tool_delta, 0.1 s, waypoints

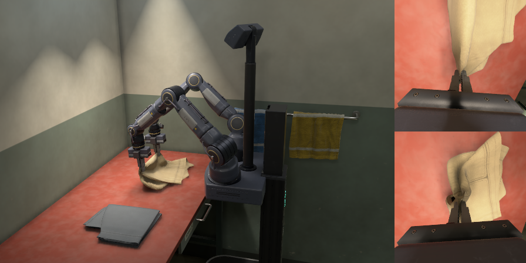R -244 833 2093, 8 100 -3, 96 -9 -28, 5. L -307 834 1883, 9 100 -2, 95 -9 -29, 5. Base. Camera 1768, -1 32 95, 100 2 0

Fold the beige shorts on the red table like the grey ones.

R476450533500500500497 L476451532500500500501 B500500500
